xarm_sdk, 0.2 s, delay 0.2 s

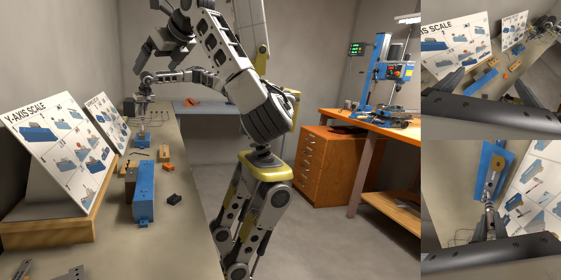R 480 -514 173, 15 -29 -95, 89 46 0, 15. L 423 188 452, 41 -62 -67, -79 -60 8, 110. Base. Camera 449 893 480, -25 -92 -32, -97 24 5
right.set_servo_cartesian([480.1, -514.4, 172.8, 179.9, 18.8, 117.2])
right.set_gripper_position(120)
left.set_servo_cartesian([423.2, 188.3, 451.9, 173.3, -47.7, -47.8])
left.set_gripper_position(850)
base.move(0.0, 0.0, 0.0)

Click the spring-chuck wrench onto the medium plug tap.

right.set_servo_cartesian([480.1, -514.1, 170.6, 179.9, 19.0, 117.2])
right.set_gripper_position(0)
left.set_servo_cartesian([423.2, 188.7, 451.7, 173.3, -47.7, -47.8])
